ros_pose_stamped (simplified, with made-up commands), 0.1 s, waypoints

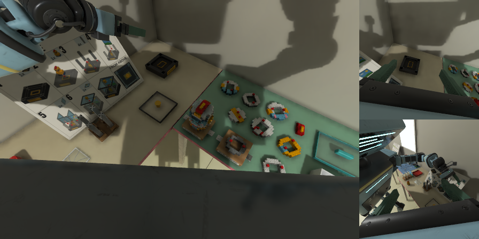R 470 -91 510, -30 88 -36, 90 39 19, 110. L 653 195 288, 72 -44 -53, -50 -86 3, 110. Base. Head 3 60. Camera 185 3 523, 50 3 -87, 5 -100 0
right_pose: {position: {x: 0.4704, y: -0.0905, z: 0.5099}, orientation: {x: -0.406, y: -0.719, z: -0.374, w: 0.423}}
right_gripper: {position: 0.1100}
left_pose: {position: {x: 0.6528, y: 0.1953, z: 0.2880}, orientation: {x: 0.847, y: -0.221, z: 0.464, w: 0.138}}
left_gripper: {position: 0.1100}
base: {forward: 0.0000, left: 0.0000, turn_left: 0.000}
head: {pan: 0.052, tilt: 1.049}

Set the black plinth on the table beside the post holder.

right_pose: {position: {x: 0.4694, y: -0.0912, z: 0.5106}, orientation: {x: -0.406, y: -0.718, z: -0.374, w: 0.423}}
left_pose: {position: {x: 0.6536, y: 0.1894, z: 0.2842}, orientation: {x: 0.846, y: -0.215, z: 0.466, w: 0.142}}
base: {forward: 0.0005, left: 0.0004, turn_left: 0.000}
head: {pan: 0.054, tilt: 1.048}
